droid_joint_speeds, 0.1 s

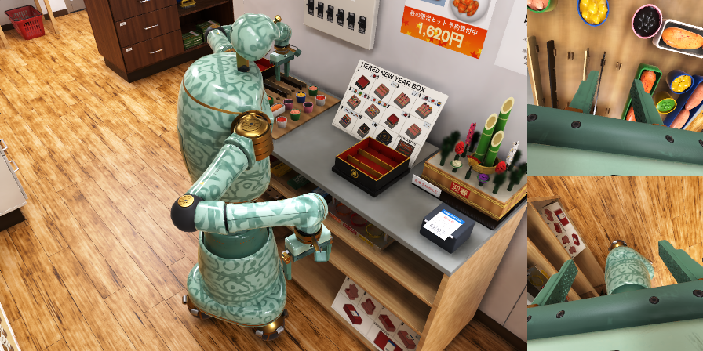R joints 105 134 -93 128 -130 114 -154, 164 -547 159, 1 0 -100, -94 -34 -1, 110. L joints 106 104 -101 107 121 -105 -21, 316 563 135, 0 -1 -100, -84 -55 0, 44. Torso joints 294. Base. Camera -38 -1273 1112, 10 76 -65, 99 -16 -4

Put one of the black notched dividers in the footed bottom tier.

[0.00, 0.01, 0.02, 0.01, 0.01, 0.01, -0.01, 0.00, 0.11, 0.06, -0.02, -0.78, 0.07, -0.11, -0.71, 0.55, -0.004, 0.000, 0.000, 0.00]
